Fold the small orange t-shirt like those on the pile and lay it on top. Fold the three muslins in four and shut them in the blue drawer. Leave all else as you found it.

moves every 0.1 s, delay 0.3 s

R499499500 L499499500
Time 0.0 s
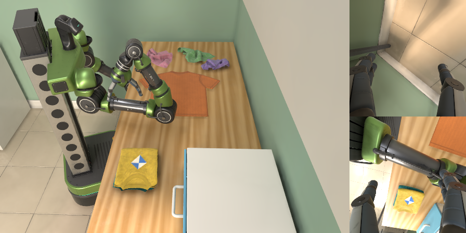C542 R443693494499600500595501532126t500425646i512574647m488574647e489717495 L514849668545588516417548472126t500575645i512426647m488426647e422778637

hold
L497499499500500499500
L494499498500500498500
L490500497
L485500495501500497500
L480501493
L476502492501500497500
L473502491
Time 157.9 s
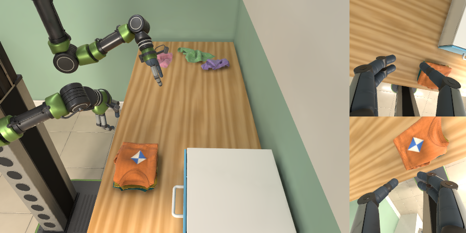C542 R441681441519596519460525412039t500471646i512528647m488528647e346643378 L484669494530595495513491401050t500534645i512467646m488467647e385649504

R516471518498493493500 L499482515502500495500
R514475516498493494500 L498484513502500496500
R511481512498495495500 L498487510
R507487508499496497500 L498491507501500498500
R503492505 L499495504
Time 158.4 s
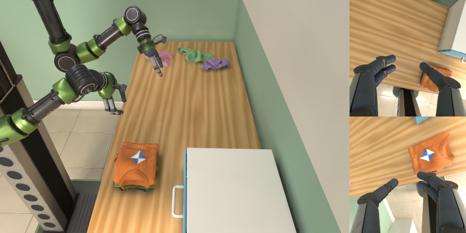C542 R449668449527595518473526407039t500471646i512528647m488528647e357646382 L484661501536593497513492401050t500534645i512467646m488467647e386649504

R500496502500499499500
hold
hold
hold
hold
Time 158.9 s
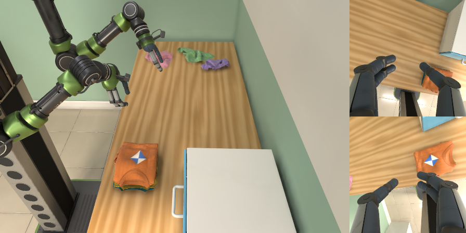C542 R452663452530594518479525405039t500471646i512528647m488528647e363648385 L484658504539592499513493401050t500534645i512467646m488467647e386649504

B501503500
B501508500
B502515500
B503521500
B505526500
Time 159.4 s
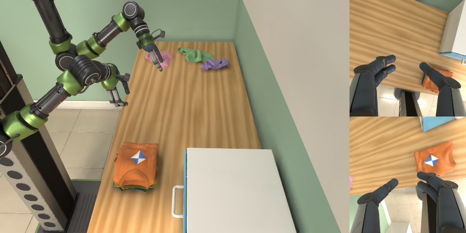C542 R452663453530594518479525405039t500471646i512528647m488528647e363648385 L484658504539592499513493401050t500534645i512467646m488467647e386649505

B506531500
B507537500
B507542500
B508546500
B508550500
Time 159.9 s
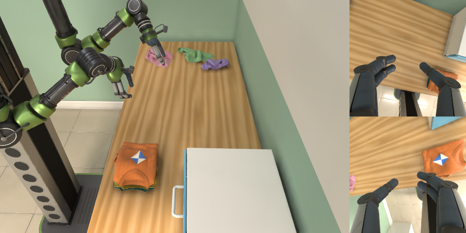C542 R455663466530594518479525405039t500471646i512528647m488528647e366648397 L487658518539592499513493401050t500534645i512467646m488467647e389649517

B509554500
B510558500
B511561500
B511563499
B511565499
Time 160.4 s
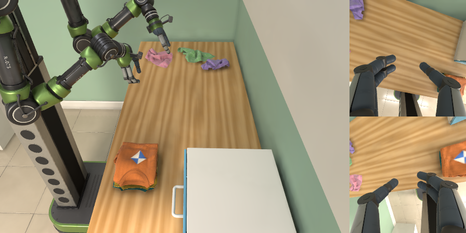C542 R461663493530594518479525405039t500471646i512528647m488528647e371648423 L493658545539592499513493401050t500534645i512467646m488467647e394649542

B511567500
B511568500
B512568500
B512568500
B511567500
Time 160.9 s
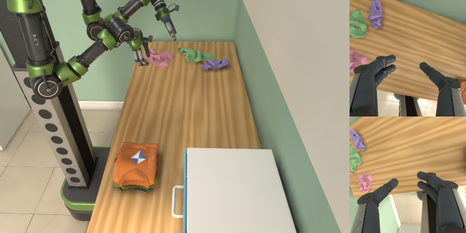C542 R468663528530594518479525405039t500471646i512528647m488528647e378648457 L500658580539592499512493401050t500534645i512467646m488467647e402649577

B511566500
B511564500
B511562500
B510559500
B510556500
